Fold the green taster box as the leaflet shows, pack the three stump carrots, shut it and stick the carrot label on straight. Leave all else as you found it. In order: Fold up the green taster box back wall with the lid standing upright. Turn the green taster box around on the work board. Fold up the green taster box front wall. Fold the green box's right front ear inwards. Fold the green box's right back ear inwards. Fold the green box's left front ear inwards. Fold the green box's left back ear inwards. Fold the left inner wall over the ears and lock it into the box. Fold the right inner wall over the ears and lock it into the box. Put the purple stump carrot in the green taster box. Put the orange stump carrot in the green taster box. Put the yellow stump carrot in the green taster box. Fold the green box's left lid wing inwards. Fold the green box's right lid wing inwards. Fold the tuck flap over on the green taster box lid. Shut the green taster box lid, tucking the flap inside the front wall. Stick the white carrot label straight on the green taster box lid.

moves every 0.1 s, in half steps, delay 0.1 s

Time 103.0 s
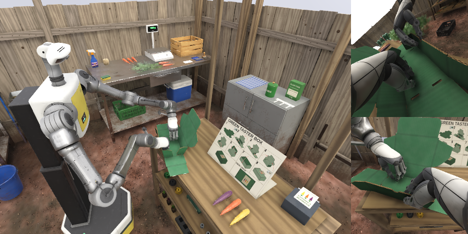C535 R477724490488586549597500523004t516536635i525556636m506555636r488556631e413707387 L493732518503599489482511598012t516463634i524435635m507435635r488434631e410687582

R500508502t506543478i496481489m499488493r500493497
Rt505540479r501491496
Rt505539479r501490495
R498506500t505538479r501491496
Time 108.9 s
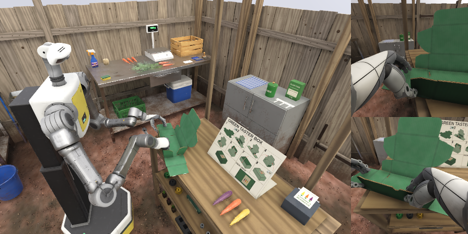C535 R478725490489586549597499523000t517541633i524554634m504555635r488555631e412707388 L474728543553579469427524436059t512488634i524412635m507413635r488412631e346724558

Rt494536481 L542494484505480503500t500498500e564494494
Rt494536481 L538492473505480503500t500497500e563494488
Rt494536481 L530492462502482502500e560494483
Rt494536481 L520492456503482504500t501497500e553494480
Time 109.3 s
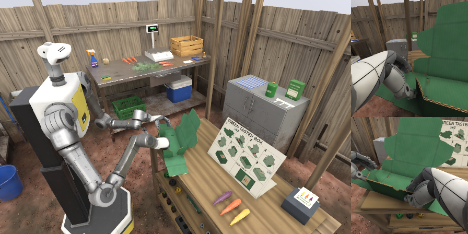C535 R478725490489586549597499523000t517541633i524554634m504555635r488555631e412707388 L483727539554581479436524427058t512487634i524412635m507413635r488412631e359723558

Rt494536481 L507492452503482504500t500497501e547494479
Rt494536481 L497494454503484504500e537494483
Rt494536481 L490498459502486502500e525496483
Rt494537480 L487502466502488502500t500503500e517498485
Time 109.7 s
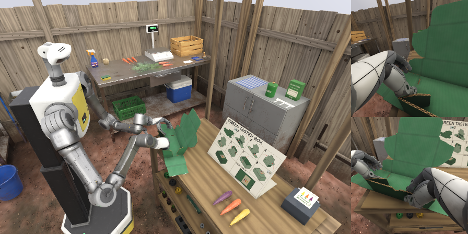C535 R477725490489586549597499523000t517540633i524553634m504554634r488554631e412708387 L484725531555583486444524420053t513482635i524412635m507413635r488412631e368722554

Rt494538481 L485504474502490502500t499504499e510498490
Rt494538480i497485492m501489494 L484504481502492502500e506498491
Rt495540480i497487493r501491495 L484506481502494502500t499505499e501502486
Rt495541479 L493504493500500500500t499507499e497502496
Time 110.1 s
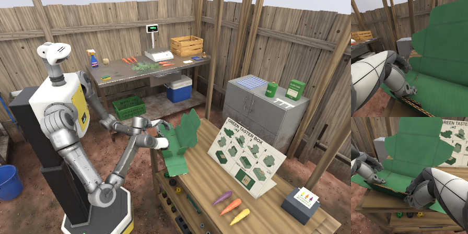C535 R477725490489586549597499523000t516538634i523550633m503553634r488554630e412708387 L482725526554584491450524417052t513480634i524412635m507413635r488412631e371721552

Rt495542479i498490495m503488493 L508500521500510498500t499509499e496498531
Rt495542479i497492495m503487492 L513496548499518494500t499509499e487492563
Rt495541479i497490495 L504494564499524492500t499506500e475490582
Rt494539480i497487493m502488493 L488494567497526493500e460488589
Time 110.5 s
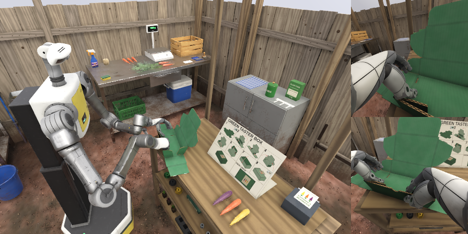C535 R477725490489586549597499523000t517540634i524552633m504554634r488554631e412708387 L484725531554583486443524421060t512488633i524412635m507413635r488412631e371721557

Rt494538480m501490494r501490494 L471496562497526494500t500500501e446488590
Rt494538480i494487493 L477498553495526493500t501496500e451482585
Rt494538480i494488494 L506502546492526491500t501496500
Rt494538480m498496498 L534502540488528492500
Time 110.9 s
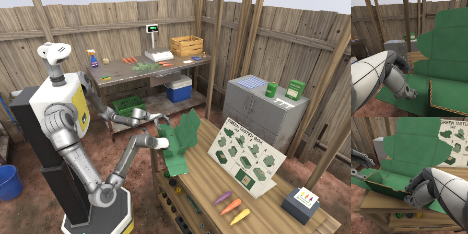C535 R477725490489586549597499523000t517540633i528552633m509554634r490555630e412708387 L481724543554580473430524432060t512488634i524412635m507413635r488412631e361718575

Rt494538480m497497499 L546502540488530492500
Rt494538481i494487493m497496499r499490494 L548500540488530492500
Rt494537481i494486492m499492496 L548500540488528490500
Rt494537481m499490495 L556502536490524492500e538456550
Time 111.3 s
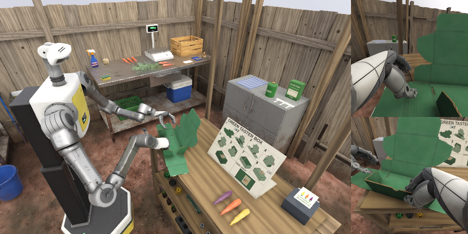C535 R477725490489586549597499523000t517540633i528552634m506555635r489555630e412708387 L491725550550574455419523447058t512487634i524412635m507413635r488412631e363710589

Rt494538481i493487494r501491495 L567506532493516493500e557462530
Rt494538481m499492497 L578510524495508497500e568472506
Rt494538480i494486493m500491495 L583514517e575480486
Rt494537481i496483491 L569512511e563486480
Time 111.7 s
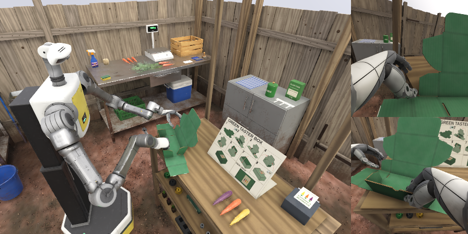C535 R477725490489586549597499523000t517541633i523554634m506555635r489555630e412708387 L505727556548570446414524455058t512487634i524412635m507413635r488412631e373702596

Rt494536481i498482490m499491495 L536506506t500499500e534494487
Rt494536481m498492496 Le513500492
Rt494536482i497483491m498493497
Rt494536481i496484491m499491495
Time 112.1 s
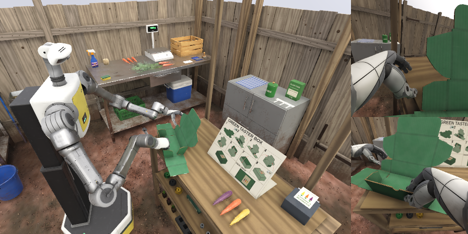C535 R478725490489586549597499523000t517541633i524553634m507555635r489555630e412708387 L512728557548570446414524454057t513486634i524412635m507413635r488412631e381700594

Rt494536481m499490495
Rt494536481
Rt494536481i495484492m499491495
Rt494536481i495485492m500490494 L498500498
